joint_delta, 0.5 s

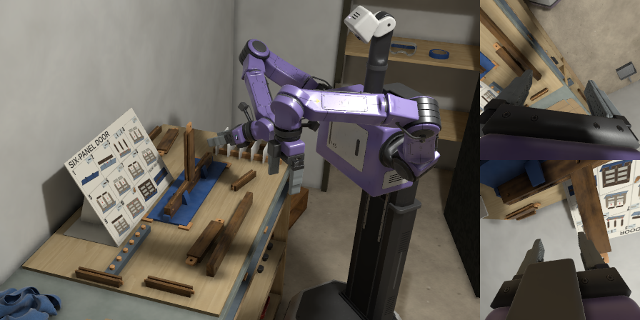R joints 131 40 51 133 -70 -138 11, 475 -268 1048, 59 -69 -41, 79 61 12, 64. L joints 152 29 37 76 -1 -115 61, 528 257 1193, 0 0 -100, 0 100 0, 94. Torso joints 721. Base. Camera 1187 1268 1924, -40 -77 -49, -89 45 3

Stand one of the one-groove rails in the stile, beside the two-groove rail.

R583802476434529526378500 L500499500499501499500500 B500500500
